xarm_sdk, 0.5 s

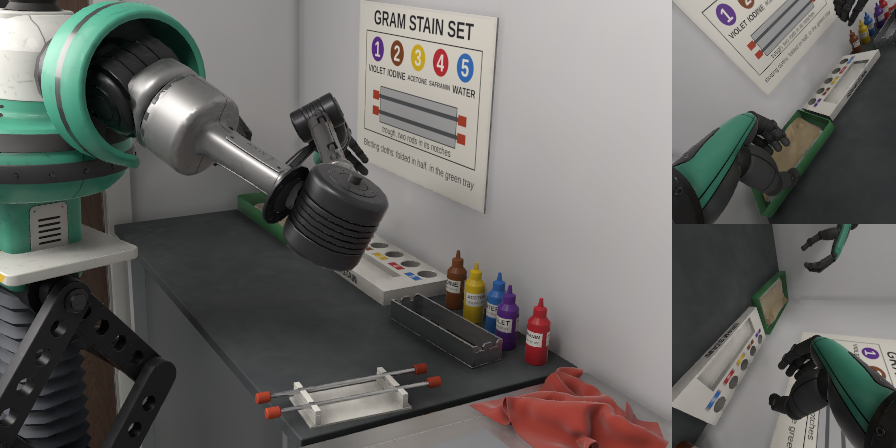R 476 -179 1038, 68 -24 -69, 34 94 1, 36, tips 15 21 125, 21 74 126, 4 70 124, -12 71 121, -28 73 109. L 517 211 1016, 16 -18 -97, -67 70 -24, 34, tips 15 -23 124, 21 -72 125, 4 -72 125, -13 -72 122, -27 -74 109. Base. Camera -574 -1107 1422, 70 65 -31, 69 -73 1
right.set_servo_cartesian([476.1, -179.2, 1038.1, 179.4, 46.5, 159.9])
right.set_gripper_position(317)
right.move_thumb(14.6, 20.8, 124.7)
right.move_index(20.8, 73.6, 126.3)
right.move_middle(3.8, 69.6, 124.3)
right.move_ring(-12.5, 70.6, 121.5)
right.move_little(-28.0, 73.3, 109.4)
left.set_servo_cartesian([517.2, 211.4, 1015.7, -166.0, -0.4, -136.0])
left.set_gripper_position(299)
left.move_thumb(15.3, -22.8, 124.0)
left.move_index(21.0, -71.5, 125.3)
left.move_middle(3.8, -71.6, 125.0)
left.move_ring(-12.8, -72.2, 121.9)
left.move_little(-27.5, -73.9, 109.2)
base.move(0.0, 0.0, 0.0)

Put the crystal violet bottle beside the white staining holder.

right.set_servo_cartesian([476.4, -179.1, 1038.3, 179.3, 46.5, 159.8])
right.set_gripper_position(632)
right.move_thumb(15.5, -11.9, 123.1)
right.move_index(14.9, 105.7, 123.5)
right.move_middle(6.6, 42.4, 77.9)
right.move_ring(-9.6, 39.5, 70.4)
right.move_little(-20.3, 37.8, 63.7)
left.set_servo_cartesian([517.4, 211.6, 1015.9, -166.0, -0.4, -136.0])
left.set_gripper_position(301)
left.move_thumb(15.4, -22.5, 124.0)
left.move_index(21.0, -71.6, 125.2)
left.move_middle(3.9, -71.7, 125.0)
left.move_little(-27.4, -74.3, 109.2)
base.move(0.1, 0.1, 0.0)
